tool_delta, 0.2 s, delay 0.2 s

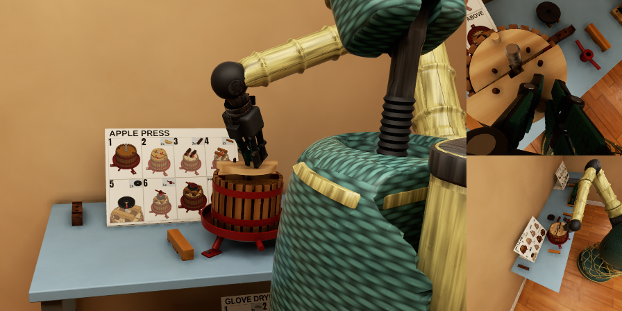R 72 317 1192, 32 86 40, 78 -1 -62, 14. Camera 591, 1 26 97, 100 -5 0

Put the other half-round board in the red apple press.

R502502527503500495486
